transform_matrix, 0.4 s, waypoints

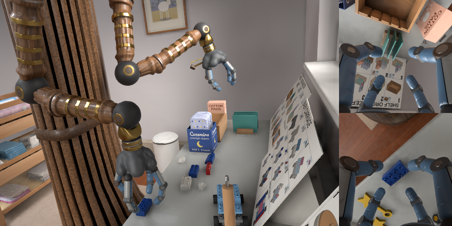R 352 -255 45, 0 0 -100, 100 6 0, 76, tips 0 -48 179, 48 0 179, 0 48 179, -48 0 179. L 500 419 266, 28 14 -95, -88 42 -20, 80, tips 0 50 179, 50 0 179, 0 -50 179, -50 0 179. Camera 752 -835 526, -40 87 -29, 92 38 -13
right matrix: -0.059 0.998 0.005 0.352 0.998 0.059 -0.003 -0.255 -0.003 0.005 -1.000 0.045; gripper: 0.076; thumb: 0.000 -0.048 0.179; index: 0.048 0.000 0.179; middle: 0.000 0.048 0.179; ring: -0.048 0.000 0.179
left matrix: -0.372 -0.884 0.282 0.500 -0.896 0.421 0.140 0.419 -0.243 -0.200 -0.949 0.266; gripper: 0.080; thumb: 0.000 0.050 0.179; index: 0.050 0.000 0.179; middle: 0.000 -0.050 0.179; ring: -0.050 0.000 0.179

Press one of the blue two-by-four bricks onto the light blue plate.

right matrix: -0.059 0.998 0.006 0.351 0.998 0.059 -0.003 -0.255 -0.003 0.006 -1.000 0.032
left matrix: -0.371 -0.884 0.285 0.500 -0.896 0.421 0.140 0.419 -0.244 -0.203 -0.948 0.267; middle: 0.000 -0.049 0.179; ring: -0.049 0.000 0.179
